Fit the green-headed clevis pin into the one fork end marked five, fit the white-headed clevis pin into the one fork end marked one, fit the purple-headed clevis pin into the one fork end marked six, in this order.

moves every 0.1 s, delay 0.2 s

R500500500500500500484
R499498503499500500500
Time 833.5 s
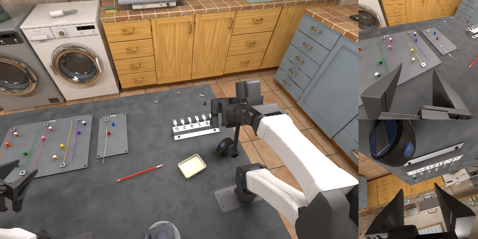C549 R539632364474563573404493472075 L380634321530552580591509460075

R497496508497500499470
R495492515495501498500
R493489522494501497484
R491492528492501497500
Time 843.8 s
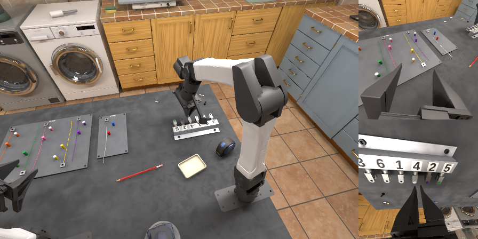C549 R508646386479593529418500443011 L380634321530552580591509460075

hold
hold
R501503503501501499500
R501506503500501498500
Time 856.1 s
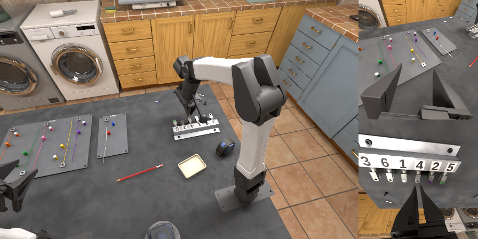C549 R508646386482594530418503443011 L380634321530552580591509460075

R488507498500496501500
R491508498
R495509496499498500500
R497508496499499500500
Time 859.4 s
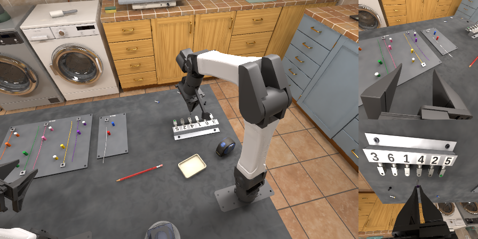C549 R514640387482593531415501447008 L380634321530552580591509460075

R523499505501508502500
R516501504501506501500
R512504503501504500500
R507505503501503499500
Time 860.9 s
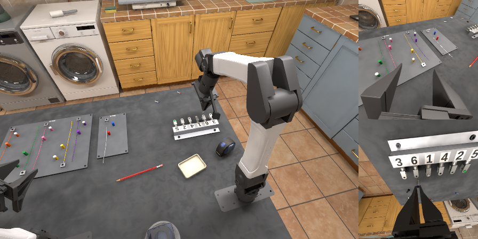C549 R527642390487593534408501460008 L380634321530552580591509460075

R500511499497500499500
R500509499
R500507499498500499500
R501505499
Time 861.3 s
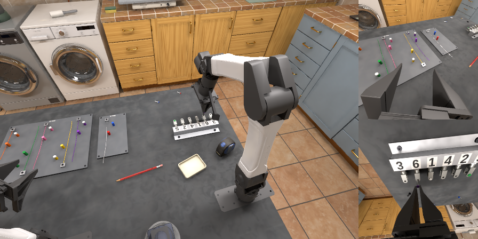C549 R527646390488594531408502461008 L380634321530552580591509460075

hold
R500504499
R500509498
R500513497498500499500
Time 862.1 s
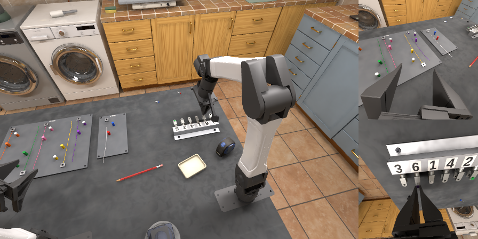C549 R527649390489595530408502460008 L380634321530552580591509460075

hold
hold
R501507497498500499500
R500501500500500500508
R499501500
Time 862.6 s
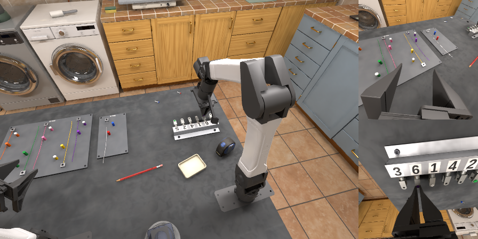C549 R527651390489595531408502460008 L380634321530552580591509460075

R498501500
hold
R498499500
R498492500
R498482499501500501515
R499469497507501504500
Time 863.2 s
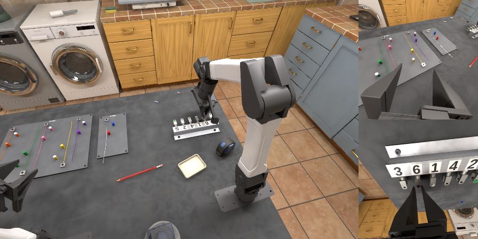C549 R527651390489595531408502460016 L380634321530552580591509460075

R501459494513503506528
R502455490517504508500
R504459486518505509510
R504469485516504508500
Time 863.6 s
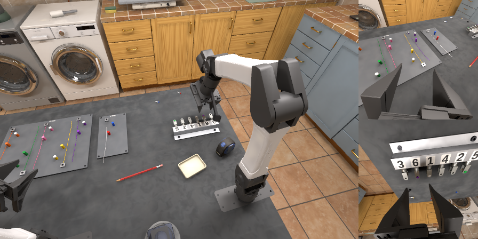C549 R528639389486590541407502463050 L380634321530552580591509460075

R505478487512503507500
R504488493507502504500
hold
hold
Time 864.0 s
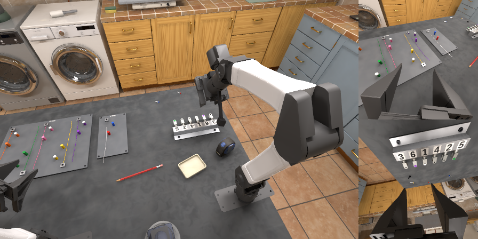C549 R529627384480579558406500467060 L380634321530552580591509460075

R500499500
hold
hold
hold
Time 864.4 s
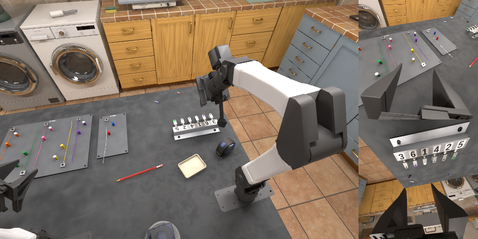C549 R529626383480579558406500467060 L380634321530552580591509460075

hold
hold
hold
hold
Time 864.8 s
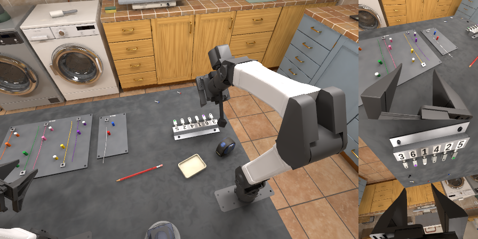C549 R529626383480579558406500467060 L380634321530552580591509460075

done
